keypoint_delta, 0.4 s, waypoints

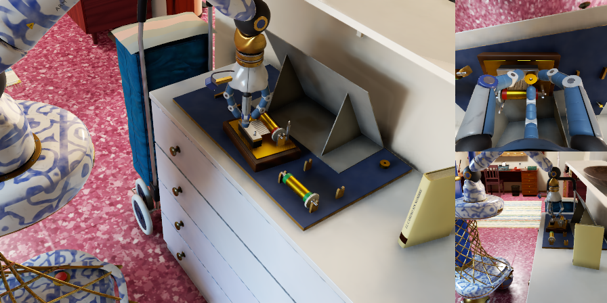R 61 714 946, 0 100 1, 8 -1 100, 29, tips 0 -23 147, 19 11 146, -19 11 146. Base. Camera 801, 2 66 75, 100 -3 0

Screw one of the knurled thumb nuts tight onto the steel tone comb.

R500505499500500505500501496t500501500i499500500m501500500 B500500500
